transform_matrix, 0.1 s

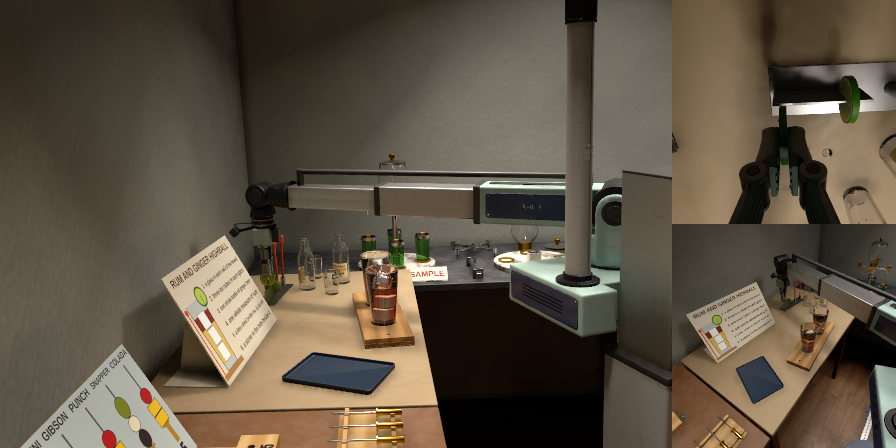R 672 709 100, 0 0 -100, 88 -47 0, 6. Base. Camera -1237 1023 614, 95 -26 -20, -28 -96 -6
matrix: 0.474 0.880 0.002 0.672 0.880 -0.474 -0.003 0.709 -0.002 0.003 -1.000 0.100; gripper: 0.006
base: 0.000 0.000 0.000

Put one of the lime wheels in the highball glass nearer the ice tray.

matrix: 0.474 0.880 0.002 0.624 0.880 -0.474 -0.004 0.681 -0.002 0.003 -1.000 0.139; gripper: 0.007
